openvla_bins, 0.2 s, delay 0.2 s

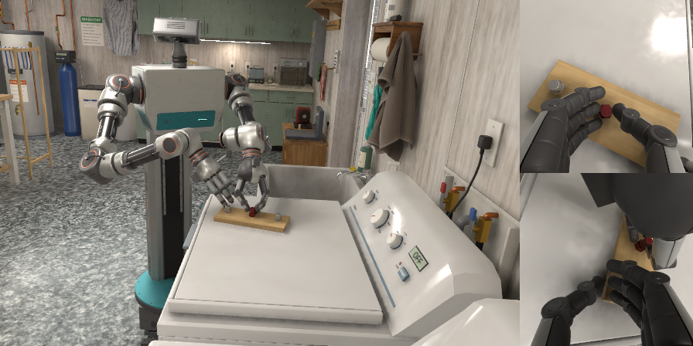R -97 81 1339, 60 80 -3, 7 -8 -99, 3, tips 0 -11 145, 23 9 146, 0 9 146, -23 10 147. L -22 102 1268, 2 95 -32, -99 -2 -11, 14, tips 0 17 145, 23 -11 146, 0 -15 147, -23 -11 146. Base. Camera 678, 5 -95 -31

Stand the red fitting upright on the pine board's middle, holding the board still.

128 128 128 128 128 128 6 128 128 128 128 128 128 128 128 128 128 127 128 128 128 128 128 128 128 51 128 130 128 128 123 128 128 125 128 128 124 128 128 128 128
